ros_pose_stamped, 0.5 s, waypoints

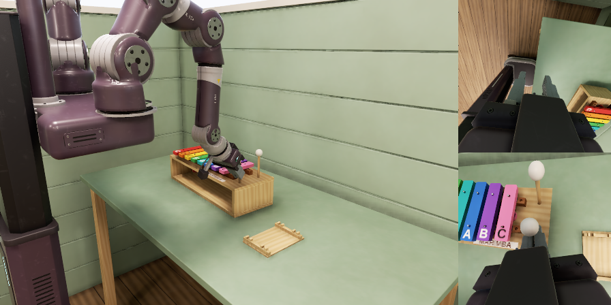R 448 -123 899, 66 13 -74, 20 -98 0, 7. L 141 445 1015, 0 0 -100, 100 -6 0, 37. Base. Camera -253 -908 1298, 61 73 -30, 77 -64 0
right_pose: {position: {x: 0.4481, y: -0.1228, z: 0.8992}, orientation: {x: -0.927, y: -0.091, z: -0.362, w: 0.036}}
right_gripper: {position: 0.0067}
left_pose: {position: {x: 0.1413, y: 0.4454, z: 1.0153}, orientation: {x: -0.729, y: -0.684, z: 0.000, w: 0.001}}
left_gripper: {position: 0.0374}
base: {forward: 0.0000, left: 0.0000, turn_left: 0.000}

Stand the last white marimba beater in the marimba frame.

right_pose: {position: {x: 0.4465, y: -0.1236, z: 0.8997}, orientation: {x: -0.927, y: -0.092, z: -0.361, w: 0.035}}
right_gripper: {position: 0.0217}
left_pose: {position: {x: 0.1413, y: 0.4452, z: 1.0154}, orientation: {x: -0.730, y: -0.684, z: 0.000, w: 0.002}}
base: {forward: 0.0000, left: -0.0001, turn_left: 0.000}
